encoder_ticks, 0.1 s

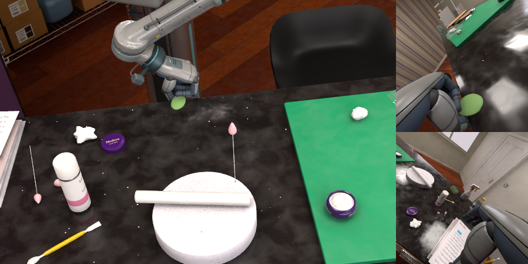R joints 151 9 42 67 -10 -69 26, 599 0 1208, 0 0 -100, 89 46 0, 93, tips 15 -10 122, 21 103 119, 4 105 123, -13 105 119, -28 101 98. L joints 124 60 46 117 36 139 -69, 415 330 881, -1 3 -100, 43 -90 -3, 0, tips 17 -33 104, 19 -29 82, 6 -29 74, -9 -31 79, -18 -32 70. Torso joints 746. Camera 1374 834 1834, -64 -32 -70, -37 93 -9
3771,2148,2524,2809,1934,1264,2339,93,15,-10,122,21,103,119,4,105,123,-13,105,119,-28,101,98,3461,2725,2575,3376,2458,3632,1267,0,17,-33,104,19,-29,82,6,-29,74,-9,-31,79,-18,-32,70,746

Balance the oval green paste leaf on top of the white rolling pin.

3770,2148,2524,2808,1934,1264,2339,93,15,-10,122,21,103,119,4,105,123,-13,105,119,-28,101,98,3461,2725,2576,3376,2458,3632,1267,0,17,-33,104,19,-29,89,6,-29,75,-9,-31,78,-18,-33,70,746
